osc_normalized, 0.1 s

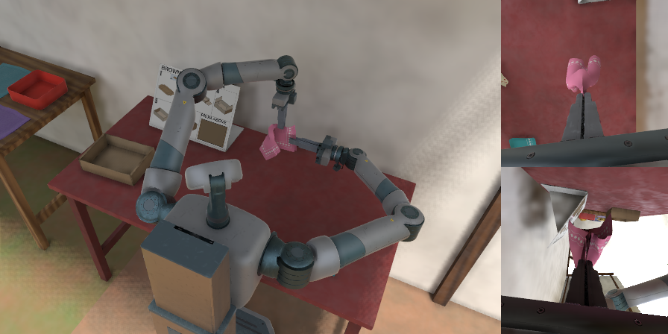R 650 -8 1007, -3 100 0, -100 -3 0, 2. L 647 45 1067, 0 0 -100, 100 4 0, 2. Base. Camera -619 -412 2158, 64 30 -70, 44 -90 2

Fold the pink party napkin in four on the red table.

[-0.006, -0.001, 0.005, -0.056, 0.004, 0.000, 0.93, 0.000, 0.015, -0.009, -0.058, 0.003, -0.002, 1.00, 0.000, 0.000, 0.000]
